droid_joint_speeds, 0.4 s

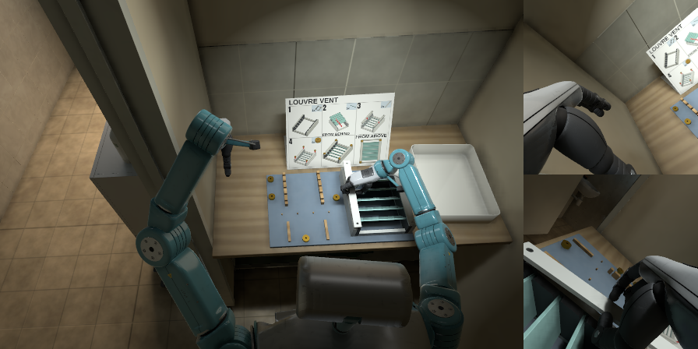R joints 71 30 -34 58 94 -91 -69, 601 -208 94, 0 23 -97, 7 97 23, 10, tips 18 29 106, 19 64 108, 6 45 63. L joints 137 28 -62 71 79 -115 39, 515 207 522, 0 0 -100, -100 0 0, 96, tips 15 12 123, 21 -106 124, 4 -106 125. Torso joints 226. Base. Camera -49 157 1216, 57 -4 -82, -12 -99 -4

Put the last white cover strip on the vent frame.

[0.23, -0.24, 0.02, -0.88, 0.15, -0.29, -0.47, 1.00, 0.000, 0.000, 0.000, 0.000, 0.000, 0.000, 0.000, 0.000, 0.000, 0.00, 0.00, 0.00, 0.00, 0.00, 0.00, 0.00, 0.00, 0.000, 0.000, 0.000, 0.000, 0.000, 0.000, 0.000, 0.000, 0.000, 0.000, 0.000, 0.000, 0.000]
